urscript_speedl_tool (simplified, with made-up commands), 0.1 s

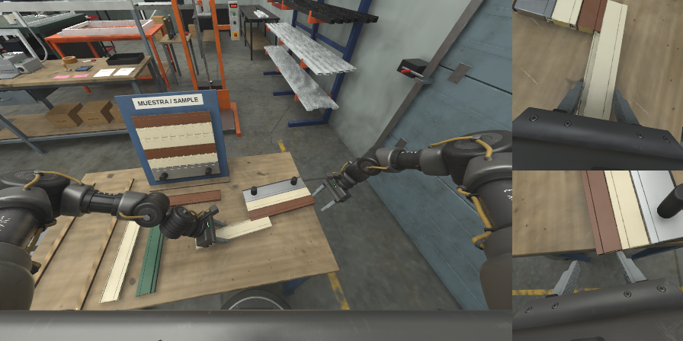R 283 661 398, -52 84 -16, -29 0 96, 68. L -127 661 257, 53 83 16, 29 0 -96, 55. Base. Head 0 49. Camera 678, 0 75 66, 100 0 0

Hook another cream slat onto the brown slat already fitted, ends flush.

right: speedl(in_tool([0.000, 0.000, 0.000, 0.00, 0.00, 0.00]), a=5)
right: rq_move(98)
left: speedl(in_tool([0.159, 0.001, 0.109, 0.00, 0.00, 0.00]), a=5)
left: rq_move(151)
set_base([0.000, 0.000, 0.00])
set_head([0.00, 0.00])
